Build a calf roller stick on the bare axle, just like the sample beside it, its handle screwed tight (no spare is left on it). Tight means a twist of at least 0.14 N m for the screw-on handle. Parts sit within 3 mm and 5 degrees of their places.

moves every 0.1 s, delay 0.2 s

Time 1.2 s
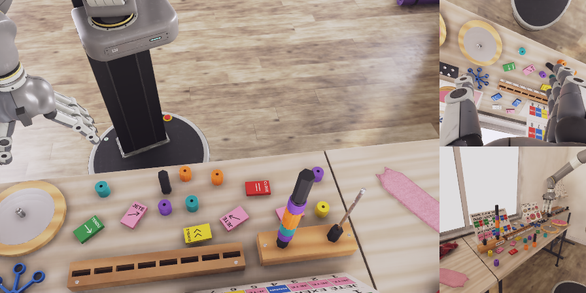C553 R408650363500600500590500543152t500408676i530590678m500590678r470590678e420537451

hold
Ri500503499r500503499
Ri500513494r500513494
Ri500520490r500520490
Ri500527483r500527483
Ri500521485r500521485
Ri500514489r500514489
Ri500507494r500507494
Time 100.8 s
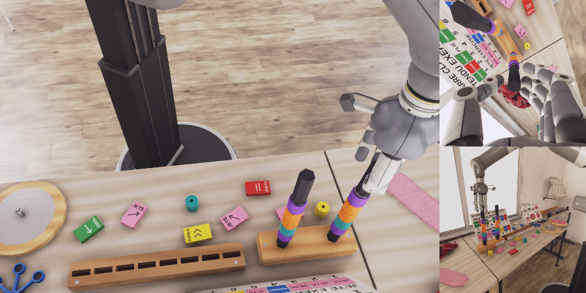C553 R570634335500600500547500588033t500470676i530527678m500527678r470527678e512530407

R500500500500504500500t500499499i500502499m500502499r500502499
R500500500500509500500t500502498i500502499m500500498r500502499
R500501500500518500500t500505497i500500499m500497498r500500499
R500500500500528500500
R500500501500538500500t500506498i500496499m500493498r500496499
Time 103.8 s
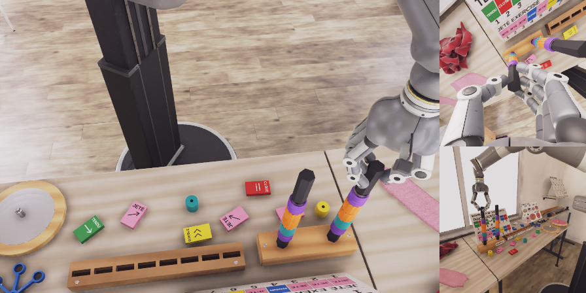C553 R571634335500600500415500552021t500479675i530515676m500523678r470515677e540545426

R500500500500528500500
hold
hold
hold
Rt500503499m500495499
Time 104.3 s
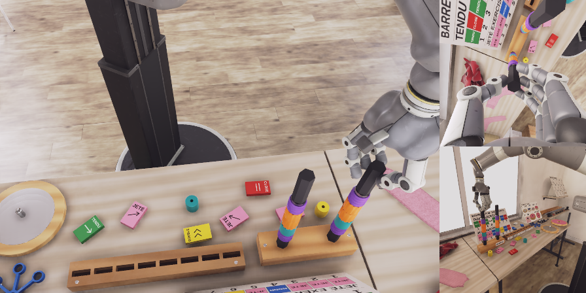C553 R571634335500600500454500589021t500479675i530515676m500523678r470515677e543551428

R500500500500499500500t500499500m500499500
R499500500500498500500t500498500i500502500m500501500r500502500
R499500500500496500500t500497500i500503500m500503500r500503500
R500500500500487500500t500497500i500505500m500504500r500505500
R501500500500475500500t500493501i500509501m500506500r500510501
R500500500500462500500i500509501m500503500r500510501
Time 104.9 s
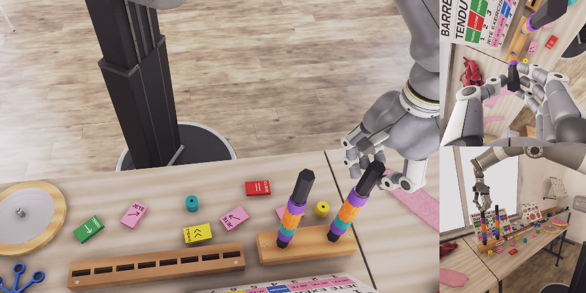C553 R571634335500600500450500587024t500477675i530517676m500525678r470517677e542550428

R500499500500454500500i500508501
R500499501500451500500r500504501
R500499501500450500500
R500500501500450500500t500498500
R500500501500450500500
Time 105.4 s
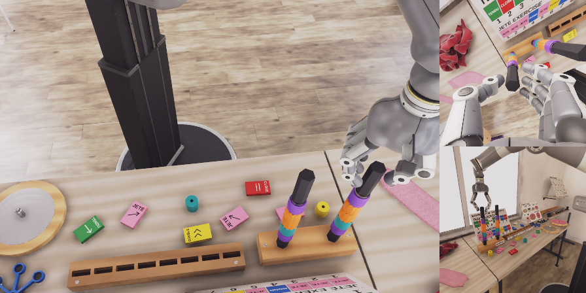C553 R571634335500600500405500530035t500470676i530527677m500529678r470528678e539544426

R500499500500450500500t500499500e492491495
R500499501500450500500
R499500501500450500500
R499500501500450500500
R499499500500450500500
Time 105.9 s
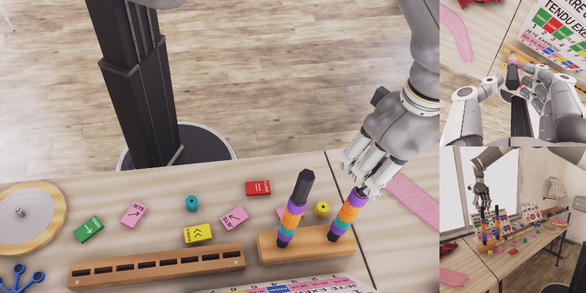C553 R571634335500600499422499438037t500469676i530528677m500529678r470528678e534538423

R500500500501450500500
R499500500501450500500
R499500500500450500500
R500499500500450500500
R499499500500450500500
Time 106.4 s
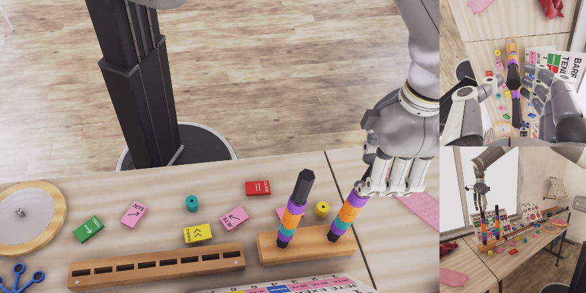C553 R571634335500600500508500400037t500469676i530528677m500529678r470528678e527533418

R499500499500450500500
R499500499500450500500e493498493
R500500500500450500500
R501500500500450500500
R500500499500450500500
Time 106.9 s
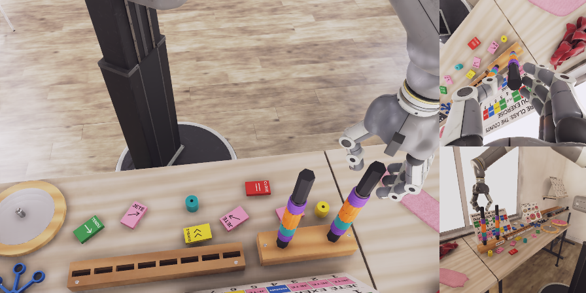C553 R570634335500600500588500452037t500469676i530528677m500529678r470528678e521531414

R499500499501450500500
R500500499500450500500
R500500500500450500500
R500500500500450500500
R501500499500454500500
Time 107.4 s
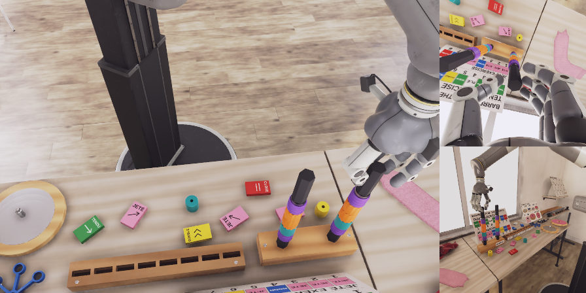C553 R570634335500600500589500546037t500469676i530528677m500529678r470528678e516530409

R500500500500472500500
R500500501500491500500
hold
hold
R500500500500501500500t500504500i500497501m500495500r500495500
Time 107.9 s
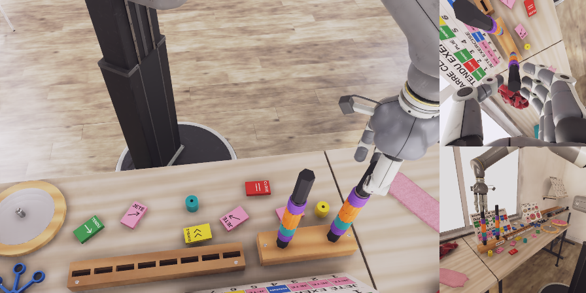C553 R570634335500600500542500591037t500469676i530528678m500529678r470528678e512530406

R500500500500502500500t500512500i500489501m500488500r500487500
R500500500500502500500i500489500m500488500
R500500500500502500500t500511500i500493500m500497500r500494500
R500500500500505500500t500499500i500494500m500502499r500496500
R500500500500509500500t500506497i500497498m500492497r500497498
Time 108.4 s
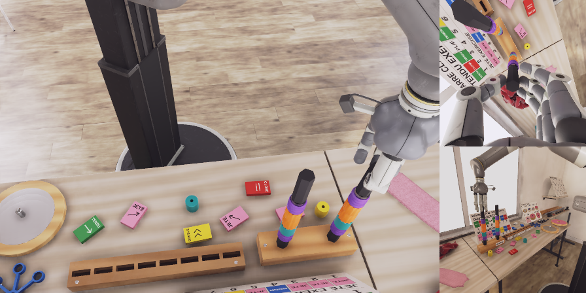C553 R571634335500600500544500590022t500476676i530520678m500522679r470519679e512530406

R499500500500518500500t500512494i500494497m500486496r500493497
R499500500500528500500t500519492i500493496m500484495r500491496
R499500500500539500500
R500500501500548501500i500496499m500484495
R500499501500552501500m500482495
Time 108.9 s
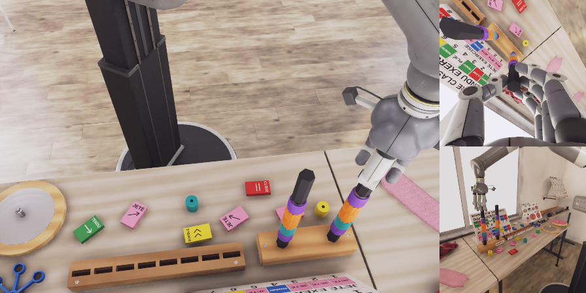C553 R570634335500600500568499573019t500480675i530512676m500523679r470511676e513530407

R500499501500553500500m500481494r500499500
R499500501499552500500i500499500r500499500
R499500501500552501500e514502512
R500500501500552500500
R501500501500552500500
